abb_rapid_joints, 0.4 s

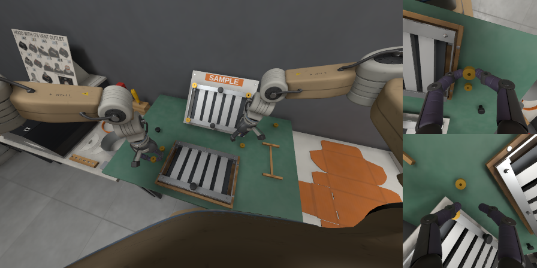R joints 91 32 -113 95 -61 -7 40, 430 -238 75, 14 6 -99, -38 92 1, 33, tips 0 -25 146, 0 25 147. L joints 92 16 -113 98 -67 -2 72, 369 161 75, 1 0 -100, 16 99 1, 18, tips 0 17 145, 0 -18 146. Torso joints 607. Base. Camera 90 -11 607, 58 -8 -81, -14 -99 0
T_ROB_R: MoveAbsJ [91.5,31.7,-112.8,95.2,-61.0,-6.5,40.2], vmax, fine, tool0;
T_ROB_R: g_MoveTo 33.2;
T_ROB_R: Set_thumb [0.0,-25.0,146.2];
T_ROB_R: Set_index [0.0,24.8,146.6];
T_ROB_L: MoveAbsJ [92.4,16.4,-113.3,98.3,-67.3,-2.2,72.2], vmax, fine, tool0;
T_ROB_L: g_MoveTo 18.3;
T_ROB_L: Set_thumb [0.0,16.6,145.2];
T_ROB_L: Set_index [0.0,-18.3,146.1];
Set_torso [606.7];
Set_base [0.0,0.0,0.0];

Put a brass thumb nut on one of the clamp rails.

T_ROB_R: MoveAbsJ [90.6,43.3,-113.7,92.9,-58.4,-13.1,54.8], vmax, fine, tool0;
T_ROB_R: g_MoveTo 33.9;
T_ROB_R: Set_thumb [0.0,-25.3,146.3];
T_ROB_R: Set_index [0.0,25.3,146.5];
T_ROB_L: MoveAbsJ [93.7,11.6,-111.8,113.4,-69.6,-5.5,72.2], vmax, fine, tool0;
T_ROB_L: g_MoveTo 3.7;
T_ROB_L: Set_thumb [0.0,-7.5,132.3];
T_ROB_L: Set_index [0.0,18.6,124.9];
Set_torso [605.6];
Set_base [0.0,-0.1,0.0];
